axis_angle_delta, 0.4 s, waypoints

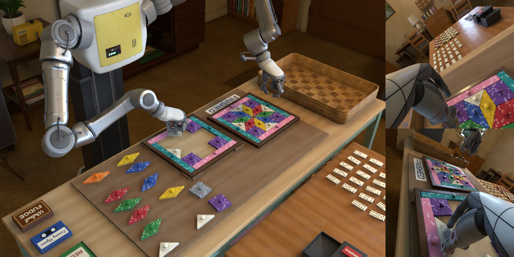R 420 26 33, -6 15 -99, 63 78 8, 0, tips 18 40 122, 19 62 124, 7 48 73, -11 45 66. L 616 369 142, 0 0 -100, -100 -9 0, 11, tips 17 -32 122, 18 -70 124, 7 -47 80, -11 -44 71. Base. Camera 1460 -905 1092, -57 56 -60, 70 71 0

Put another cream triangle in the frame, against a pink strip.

right position: 0.0 -0.1 0.5; thumb: 0.0 -0.1 0.0; index: 0.0 0.1 0.0; middle: 0.0 0.0 0.0; ring: 0.0 0.0 0.0
left position: 0.0 0.0 0.0; gripper: 1.1; thumb: 0.0 0.0 0.0; index: 0.0 0.0 0.0; middle: 0.0 0.0 0.0; ring: 0.0 0.0 0.0
base: 0.0 0.0 0.0
